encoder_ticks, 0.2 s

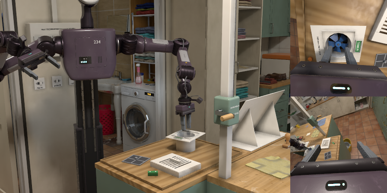R joints -17 62 49 137 -68 10 -75, 442 -248 472, 66 58 -48, 50 -81 -30, 110. L joints 57 83 -82 103 -63 -12 -42, 386 434 131, 7 2 -100, 50 -86 2, 37. Torso joints 915. Base. Camera 1982 -325 648, -93 31 -20, 32 95 -2
1851,2749,2609,3603,1272,2164,1193,110,2695,2995,1119,3224,1331,1915,1565,37,915,0,0,2048

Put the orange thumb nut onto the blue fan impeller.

1852,2750,2609,3607,1273,2162,1198,110,2693,2997,1118,3224,1336,1916,1562,37,915,-1,6,2060
